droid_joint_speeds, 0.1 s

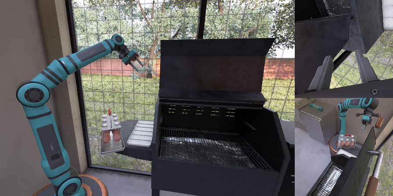R joints -29 -11 76 -27 81 -40, 570 168 1341, 67 -14 -73, -65 37 -67, 40. Base. Camera 374 -778 1380, 25 93 -26, 97 -26 1

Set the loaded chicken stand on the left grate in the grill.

[0.26, -0.26, 0.38, 0.61, 0.19, -0.56, 0.64, 0.000, 0.000, 0.00]
